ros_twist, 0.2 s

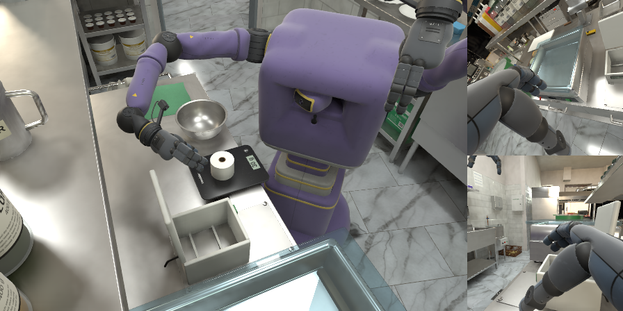R 605 -228 184, -26 76 -59, 69 57 44, 83, tips 17 -11 104, 26 92 107, 7 92 107. L 544 162 458, 0 0 -100, -100 0 0, 83, tips 17 11 104, 26 -92 107, 7 -92 107. Camera 1113 85 798, -64 -27 -72, -39 92 0

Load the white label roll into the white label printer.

right_twist: {linear: {x: -0.083, y: -0.042, z: -0.084}, angular: {x: 0.05, y: 0.47, z: 0.51}}
right_gripper: {position: 0.083}
right_thumb: {thumb_x: 0.000, thumb_y: 0.000, thumb_z: 0.000}
right_index: {index_x: 0.000, index_y: 0.000, index_z: 0.000}
right_middle: {middle_x: 0.000, middle_y: 0.000, middle_z: 0.000}
left_twist: {linear: {x: 0.000, y: -0.002, z: 0.000}, angular: {x: 0.00, y: 0.00, z: 0.00}}
left_gripper: {position: 0.083}
left_thumb: {thumb_x: 0.000, thumb_y: 0.000, thumb_z: 0.000}
left_index: {index_x: 0.000, index_y: 0.000, index_z: 0.000}
left_middle: {middle_x: 0.000, middle_y: 0.000, middle_z: 0.000}
